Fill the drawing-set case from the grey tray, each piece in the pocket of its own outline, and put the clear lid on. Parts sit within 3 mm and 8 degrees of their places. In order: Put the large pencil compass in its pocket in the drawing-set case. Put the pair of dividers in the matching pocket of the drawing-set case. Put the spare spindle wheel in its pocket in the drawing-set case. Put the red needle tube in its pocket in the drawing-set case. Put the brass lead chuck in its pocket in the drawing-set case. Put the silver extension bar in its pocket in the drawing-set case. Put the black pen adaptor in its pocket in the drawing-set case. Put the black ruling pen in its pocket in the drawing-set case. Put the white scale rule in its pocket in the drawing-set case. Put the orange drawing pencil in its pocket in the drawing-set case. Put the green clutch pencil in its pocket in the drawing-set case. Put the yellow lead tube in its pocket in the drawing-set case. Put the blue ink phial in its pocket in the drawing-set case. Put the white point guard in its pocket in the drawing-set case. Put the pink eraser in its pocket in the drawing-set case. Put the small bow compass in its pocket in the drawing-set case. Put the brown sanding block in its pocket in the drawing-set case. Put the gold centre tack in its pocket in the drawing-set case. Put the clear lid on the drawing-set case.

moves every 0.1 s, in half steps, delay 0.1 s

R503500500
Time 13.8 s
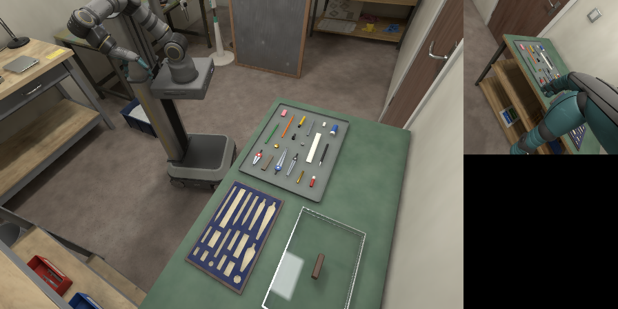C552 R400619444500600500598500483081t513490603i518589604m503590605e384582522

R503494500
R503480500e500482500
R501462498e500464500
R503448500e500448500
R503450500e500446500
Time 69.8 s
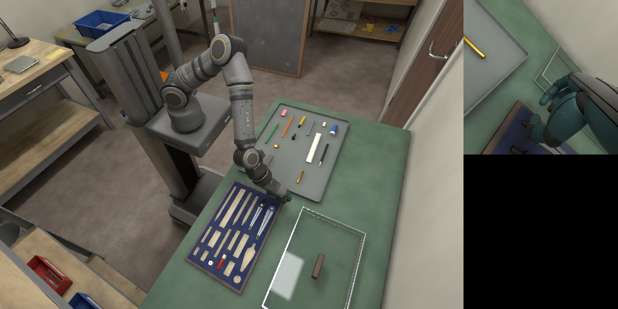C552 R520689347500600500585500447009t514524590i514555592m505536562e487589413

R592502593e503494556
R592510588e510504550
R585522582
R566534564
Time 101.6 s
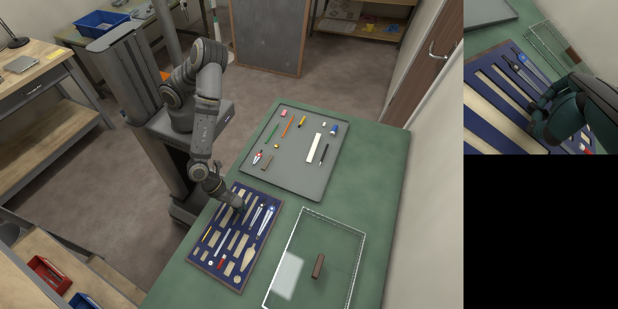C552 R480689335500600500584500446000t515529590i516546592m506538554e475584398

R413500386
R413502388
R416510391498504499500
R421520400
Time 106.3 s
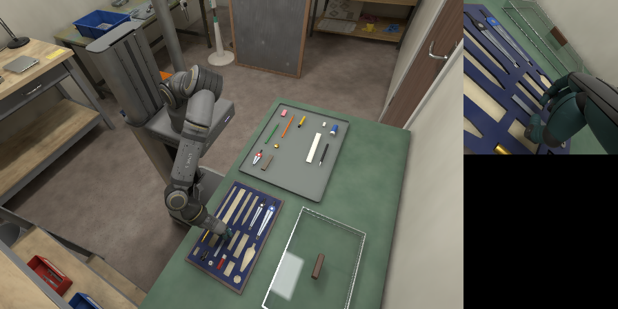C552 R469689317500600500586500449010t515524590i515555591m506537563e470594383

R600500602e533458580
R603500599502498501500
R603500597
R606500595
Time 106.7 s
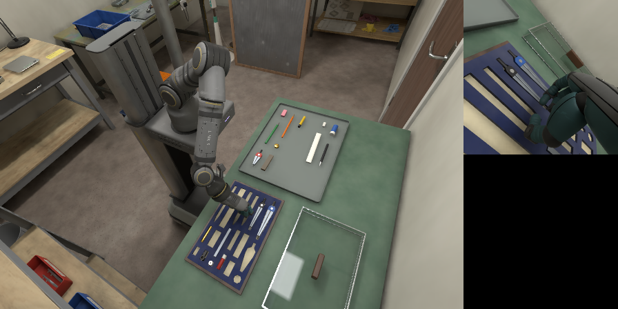C552 R488689336500600500586500450010t515524590i515555591m506537563e476586397

R607500594
R607500592
R608500590e511486565
R611498587500498500500e514494562
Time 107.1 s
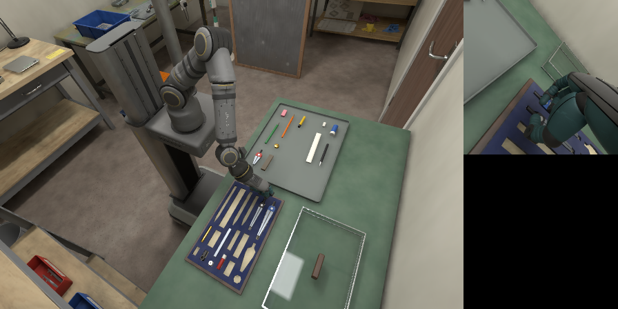C552 R506689352500600500587500450010t515524590i515555591m506537563e478581409

R614498585e515498559
R615498582e516502550
R618500581e517508542
R618500579e518512534
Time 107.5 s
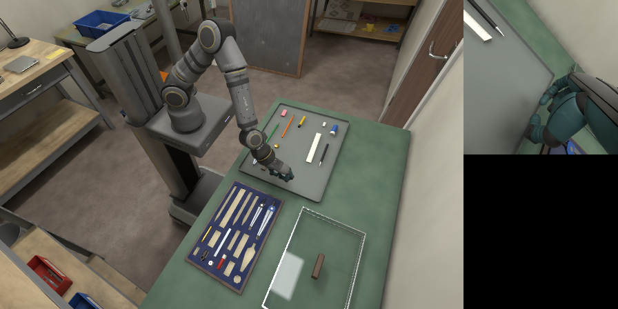C552 R526689367500600500587500451010t515524590i515555591m506537563e480580419

R619500577e518516526
R620498575e519518511
R620500573500498500500e520520492
R623502572e519526471
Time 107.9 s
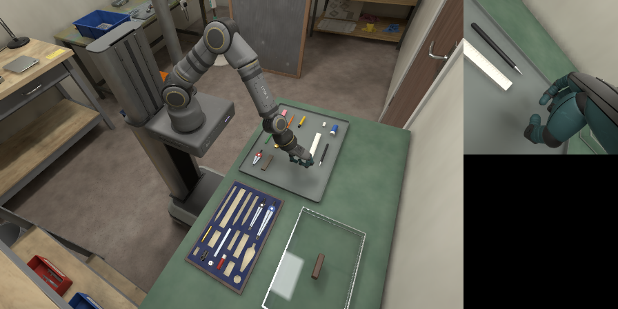C552 R546689380499600500587501451010t515524590i515555591m506537563e483582424

R621510567e528538463
R612520561e534552470
R587530548e537554486
R559534532
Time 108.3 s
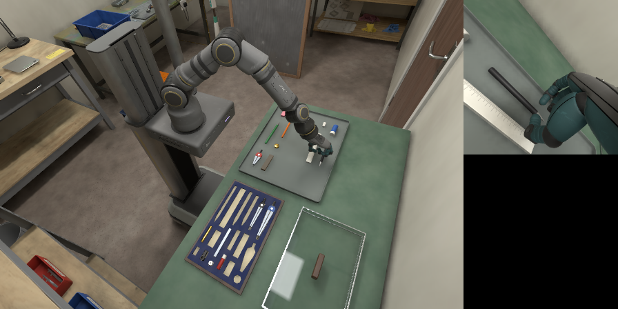C552 R566692392499600500587501451010t515524590i515555591m506537563e487588418

R531526515
hold
hold
hold
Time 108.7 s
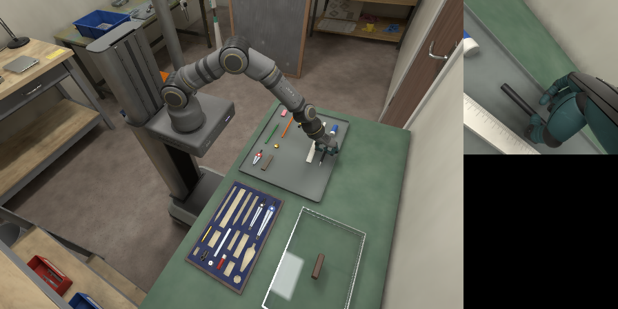C552 R572696395499600500587501451010t515524590i515555591m506537563e492595418

R498498499501500498500
hold
hold
hold
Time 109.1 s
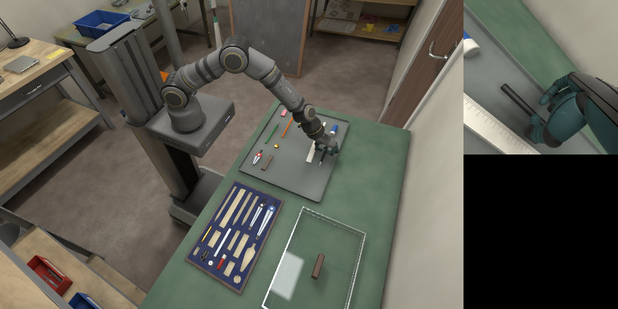C552 R572696395500600500587500451010t515524590i515555591m506537563e492595418

R501500498
hold
R501502498
R499506496
R499512496
R499516496
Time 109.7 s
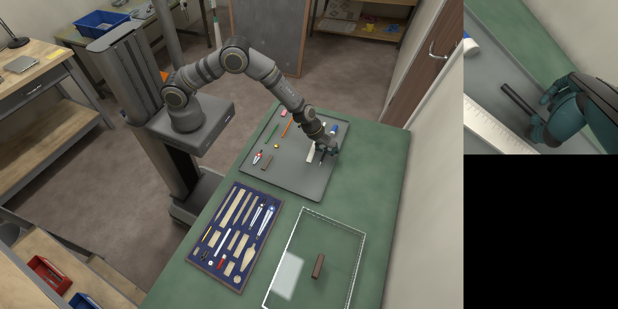C552 R572696395500600500587500451010t515524590i515555591m506537563e492595418

R499516497
R499514497
R500510500
hold
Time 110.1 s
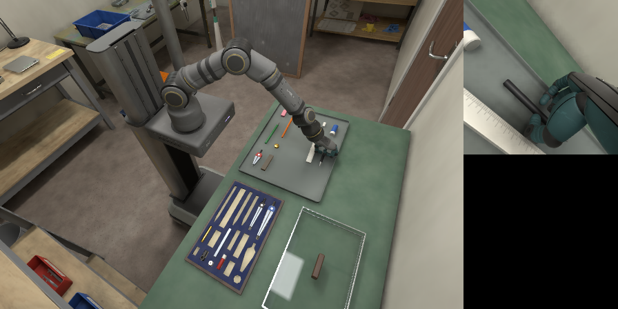C552 R572699395500600500587500451010t515524590i515555591m506537563e493597419

hold
hold
Rt500505500i500495500
hold
Ri500495500
